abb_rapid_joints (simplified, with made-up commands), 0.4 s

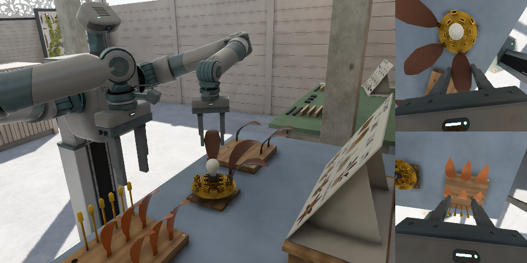R joints 110 58 -93 111 -75 99 -126, 535 -335 246, 0 0 -100, 0 -100 0, 62. L joints 109 28 -102 117 -77 81 28, 500 88 165, -1 3 -100, -86 -52 -1, 61. Torso joints 665. Base. Camera 1031 -770 578, -53 77 -34, 83 55 -5
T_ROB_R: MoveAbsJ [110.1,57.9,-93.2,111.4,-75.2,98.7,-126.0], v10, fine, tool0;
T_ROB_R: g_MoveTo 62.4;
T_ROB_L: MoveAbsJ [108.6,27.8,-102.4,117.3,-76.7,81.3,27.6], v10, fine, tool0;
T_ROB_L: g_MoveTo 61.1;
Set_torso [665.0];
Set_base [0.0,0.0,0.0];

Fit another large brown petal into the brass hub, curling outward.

T_ROB_R: MoveAbsJ [110.2,57.9,-93.2,111.4,-75.1,98.7,-126.0], v10, fine, tool0;
T_ROB_L: MoveAbsJ [107.6,27.7,-102.9,117.5,-77.9,80.9,28.0], v30, fine, tool0;
T_ROB_L: g_MoveTo 51.1;
Set_base [-0.2,0.0,0.0];
